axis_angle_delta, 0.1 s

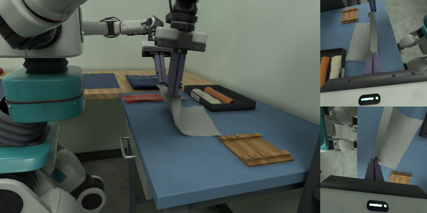R 383 -171 944, -8 6 -100, 99 -9 -9, 2. L 424 50 929, -4 -59 -81, -100 7 0, 2. Base. Camera 163 -715 1087, 30 90 -31, 95 -31 3

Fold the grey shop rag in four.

right position: -2.5 0.4 -2.4; rotation: -0.06 0.77 -0.64 2.3; gripper: 0.5
left position: -1.7 0.3 -2.0; rotation: -0.42 0.05 -0.90 1.7; gripper: 0.1
base: 0.0 0.0 0.0
